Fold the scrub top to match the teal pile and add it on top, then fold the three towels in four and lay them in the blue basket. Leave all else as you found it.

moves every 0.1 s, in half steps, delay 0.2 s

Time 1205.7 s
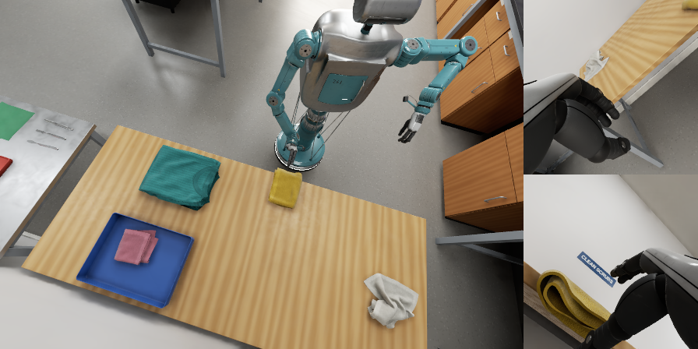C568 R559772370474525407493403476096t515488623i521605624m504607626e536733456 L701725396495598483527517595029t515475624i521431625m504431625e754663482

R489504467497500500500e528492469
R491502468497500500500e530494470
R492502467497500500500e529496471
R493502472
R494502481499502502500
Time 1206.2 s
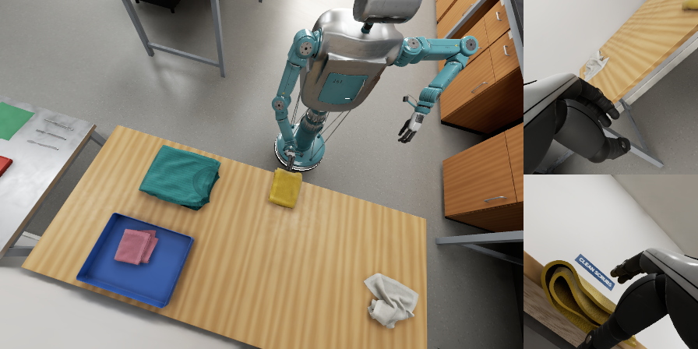C568 R556773360474520406494402480096t515488623i521605624m504607626e544732448 L701725396495598483527517595029t515475624i521431625m504431625e754662482

R497500490
hold
hold
hold
hold
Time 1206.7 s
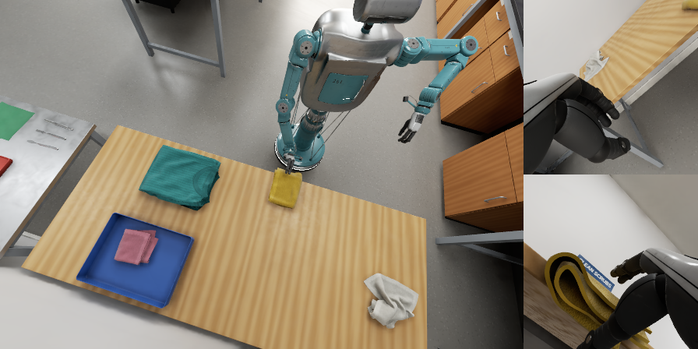C568 R555773356473519405495402482096t515488623i521605624m504607626e548732444 L701725396495598483527517595029t515475624i521431625m504431625e754662482

R498502493
R496502485
R496502482
R496502482
hold
hold
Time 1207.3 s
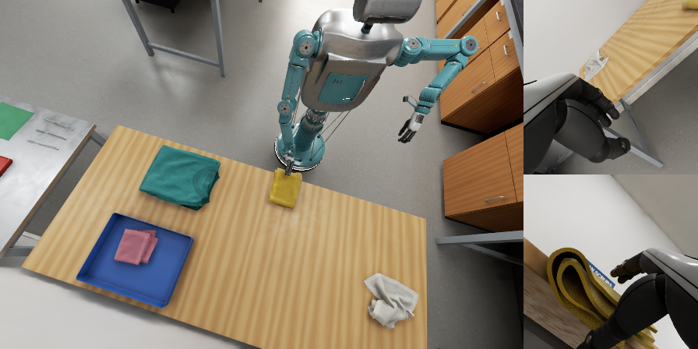C568 R554773353473519405495402482096t515488623i521605624m504607626e551731441 L701725396495598483527517595029t515475624i521431625m504431625e754662482

R500502500
hold
hold
Rt500503501i500497501m500497500
Rt500508501i500492501m500491500
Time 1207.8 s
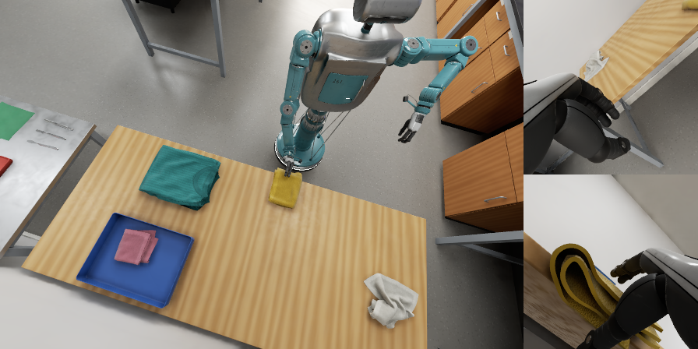C568 R554773352473519406495402482096t515488623i521605624m504607626e554730439 L701725396495598483527517595029t515475624i521431625m504431625e754662482

Rt500511501i500488501m500488500
Rt500511501i500491500m500489500
Rt500510500m500490500
Rt500505500m500495500
Rt500504500i500498500m500496500
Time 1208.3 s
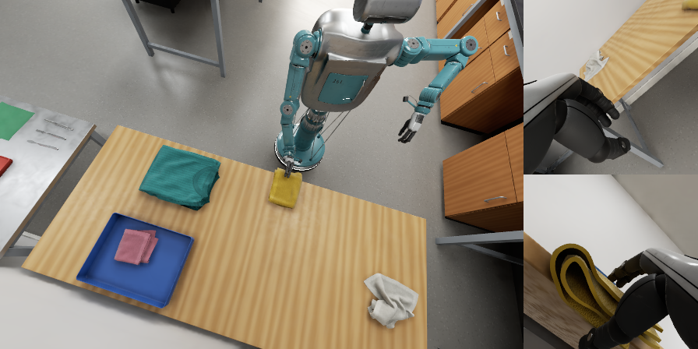C568 R554773352473519406495402482080t516498624i521593627m504595626e554730439 L701725396495598483527517595029t515475624i521431625m504431625e754662482

Rt500501500i500501500m501500500
Rt500505500i500498500m500498500
Rt500501500i500499500m500499500
Ri500500499
Ri500498500
hold
Ri500498500
R500498500
hold
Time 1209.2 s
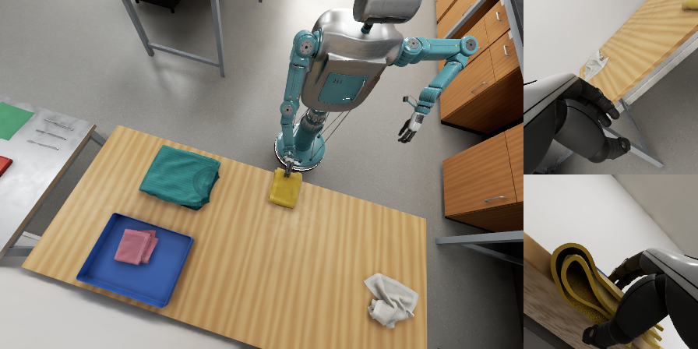C568 R554774352473519406495402482069t516505625i521589626m504589626e554730439 L701725396495598483527517595029t515475624i521431625m504431625e754662482

hold
hold
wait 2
R500498503
R501496506
R501494508
